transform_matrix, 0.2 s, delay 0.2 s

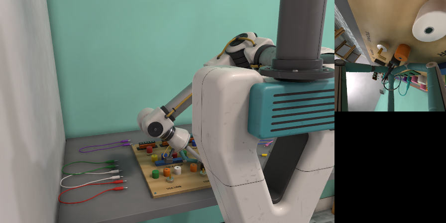R 489 -158 34, -10 -79 -60, 99 -13 0, 5, tips 0 -12 165, 4 6 164, -5 6 165. Base. Camera -292 259 516, 91 -28 -31, -29 -96 -1
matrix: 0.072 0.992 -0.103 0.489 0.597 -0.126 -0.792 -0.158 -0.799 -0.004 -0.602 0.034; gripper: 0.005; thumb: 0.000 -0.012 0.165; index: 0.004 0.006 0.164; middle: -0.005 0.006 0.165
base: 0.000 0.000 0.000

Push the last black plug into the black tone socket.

matrix: 0.079 0.992 -0.097 0.491 0.650 -0.125 -0.749 -0.149 -0.756 -0.004 -0.655 0.034; gripper: 0.000; thumb: 0.000 0.002 0.158; index: -0.007 -0.004 0.156; middle: 0.007 -0.004 0.155
